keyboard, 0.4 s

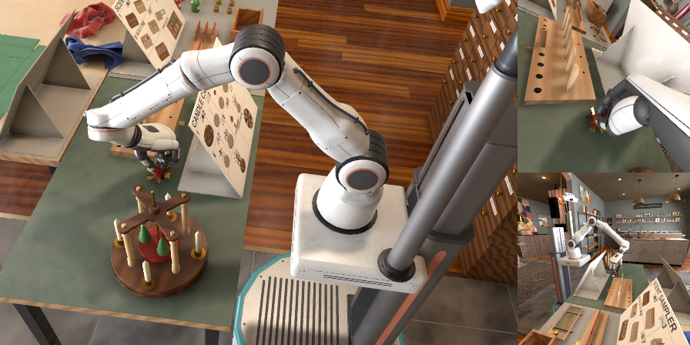R -216 1007 926, 1 100 0, 68 -1 74, 2, tips 23 57 176, 31 80 175, 5 82 174, -14 57 94, -30 56 85. Base. Camera 1059, 6 74 67, 100 -9 0

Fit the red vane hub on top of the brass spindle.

> r22 s1 x2
